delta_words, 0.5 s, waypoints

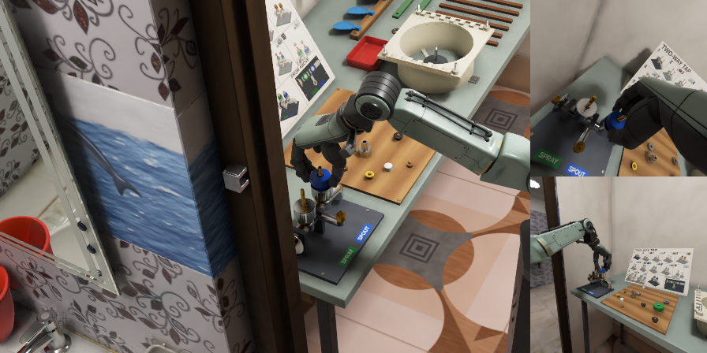R -18 1219 1284, 0 100 0, -85 0 53, 34, tips 19 28 148, 31 82 150, 8 80 150, -13 51 67. Camera 1347, -7 68 73, 99 10 0

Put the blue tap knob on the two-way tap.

R right 0 open 2t500499500i500501500m500501500r500500500
